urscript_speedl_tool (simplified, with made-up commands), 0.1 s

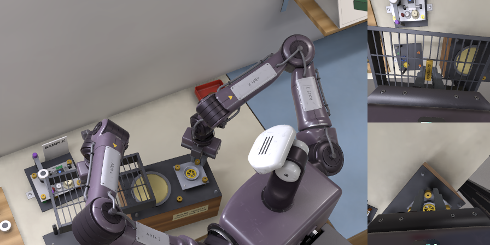R 152 1625 1005, 0 100 0, 92 0 -40, 21. L -140 1557 864, 0 100 0, 94 0 34, 14. Base. Camera 1802, 5 82 58, 100 -7 0

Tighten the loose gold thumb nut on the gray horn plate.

right: speedl(in_tool([-0.008, -0.004, -0.002, -0.02, 0.00, -1.43]), a=5)
right: rq_move(206)
left: speedl(in_tool([-0.003, -0.006, 0.001, 0.00, 0.00, 0.00]), a=5)
left: rq_move(255)
set_base([0.000, 0.000, 0.00])
